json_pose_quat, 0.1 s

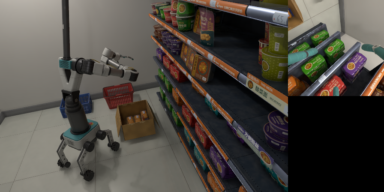R 708 -142 815, 77 -14 -62, 60 -13 79, 125, tips 0 -56 200, 65 38 200, -65 38 200. Base. Camera -977 -1453 1614, 71 49 -51, 50 -86 -12
{"arm": {"position": [0.708, -0.142, 0.815], "rotation": [0.333, 0.696, 0.569, 0.284], "gripper": 0.125, "thumb": [0.000, -0.056, 0.200], "index": [0.065, 0.038, 0.200], "middle": [-0.065, 0.038, 0.200]}, "base": [0.000, 0.000, 0.000]}

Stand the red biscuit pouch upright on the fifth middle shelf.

{"arm": {"position": [0.688, -0.156, 0.746], "rotation": [0.328, 0.731, 0.540, 0.257], "gripper": 0.111, "thumb": [0.000, -0.057, 0.200], "index": [0.055, 0.032, 0.200], "middle": [-0.055, 0.032, 0.200]}}
